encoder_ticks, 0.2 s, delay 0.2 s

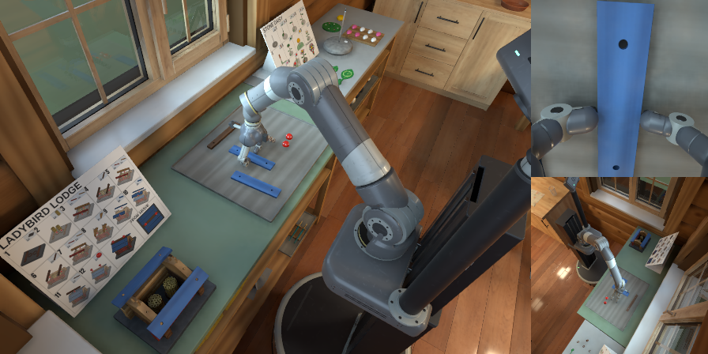R joints 12 48 -13 90 1 51 44, 627 -224 12, 1 0 -100, 2 -100 0, 40, tips 0 -33 158, 30 125 157, 0 30 160, -30 125 157. Torso joints 730. Base. Camera 104 614 1025, 31 -58 -75, -85 -52 4
2189,2595,1899,3068,2059,2625,2545,40,0,-33,158,30,125,157,0,30,160,-30,125,157,730,0,0,2048

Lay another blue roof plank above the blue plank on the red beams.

2189,2596,1899,3067,2058,2626,2545,21,0,-26,155,30,115,164,0,22,157,-30,113,166,730,0,0,2048
